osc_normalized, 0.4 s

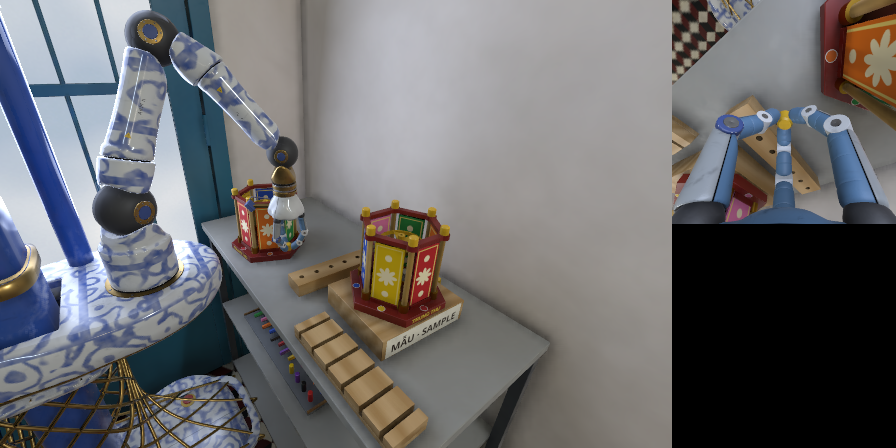R 394 -61 92, 1 0 -100, 89 45 1, 12, tips 0 -14 146, 13 7 146, -12 7 146. Base. Camera 55 -745 542, 52 72 -46, 81 -58 2

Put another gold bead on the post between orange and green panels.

[0.017, 0.158, 0.553, -0.015, 0.000, 0.000, 1.00, 0.000, 0.000, 0.000, 0.000, 0.000, 0.000, 0.000, 0.000, 0.000, 0.000, 0.000, 0.000]
